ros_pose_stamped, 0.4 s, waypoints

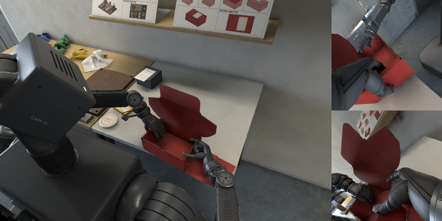R 454 -90 76, 0 100 -7, 100 0 -1, 46, tips 15 -1 104, 13 80 106, 5 37 62, -8 34 56, -18 33 50. L 471 94 35, 0 4 -100, 14 99 4, 27, tips 13 -21 104, 18 -60 105, 3 -62 104, -10 -61 102, -23 -60 92. Base. Camera -62 -314 817, 62 38 -69, 46 -89 -8
right_pose: {position: {x: 0.4539, y: -0.0900, z: 0.0757}, orientation: {x: -0.519, y: -0.516, z: -0.480, w: 0.484}}
right_gripper: {position: 0.0464}
right_thumb: {thumb_x: 0.0151, thumb_y: -0.0006, thumb_z: 0.1041}
right_index: {index_x: 0.0132, index_y: 0.0797, index_z: 0.1059}
right_middle: {middle_x: 0.0051, middle_y: 0.0370, middle_z: 0.0620}
right_ring: {ring_x: -0.0082, ring_y: 0.0337, ring_z: 0.0557}
right_little: {little_x: -0.0180, little_y: 0.0327, little_z: 0.0501}
left_pose: {position: {x: 0.4706, y: 0.0941, z: 0.0348}, orientation: {x: -0.068, y: -0.997, z: -0.021, w: 0.001}}
left_gripper: {position: 0.0274}
left_thumb: {thumb_x: 0.0130, thumb_y: -0.0213, thumb_z: 0.1038}
left_index: {index_x: 0.0175, index_y: -0.0605, index_z: 0.1048}
left_middle: {middle_x: 0.0033, middle_y: -0.0621, middle_z: 0.1044}
left_ring: {ring_x: -0.0105, ring_y: -0.0606, ring_z: 0.1024}
left_little: {little_x: -0.0233, little_y: -0.0598, little_z: 0.0920}
base: {forward: 0.0000, left: 0.0000, turn_left: 0.000}

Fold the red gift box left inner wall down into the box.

right_pose: {position: {x: 0.4535, y: -0.0892, z: 0.0670}, orientation: {x: -0.519, y: -0.515, z: -0.481, w: 0.484}}
right_gripper: {position: 0.0493}
right_thumb: {thumb_x: -0.0044, thumb_y: -0.0035, thumb_z: 0.1002}
right_index: {index_x: 0.0093, index_y: 0.0800, index_z: 0.1056}
right_middle: {middle_x: 0.0051, middle_y: 0.0373, middle_z: 0.0622}
right_ring: {ring_x: -0.0083, ring_y: 0.0338, ring_z: 0.0551}
right_little: {little_x: -0.0183, little_y: 0.0327, little_z: 0.0511}
left_pose: {position: {x: 0.4711, y: 0.0931, z: 0.0307}, orientation: {x: -0.068, y: -0.997, z: -0.024, w: 0.001}}
left_gripper: {position: 0.0075}
left_thumb: {thumb_x: 0.0138, thumb_y: -0.0315, thumb_z: 0.1017}
left_index: {index_x: 0.0175, index_y: -0.0535, index_z: 0.1039}
left_middle: {middle_x: 0.0033, middle_y: -0.0573, middle_z: 0.1044}
left_ring: {ring_x: -0.0105, ring_y: -0.0594, ring_z: 0.1019}
left_little: {little_x: -0.0233, little_y: -0.0572, little_z: 0.0920}
base: {forward: -0.0005, left: -0.0008, turn_left: 0.000}
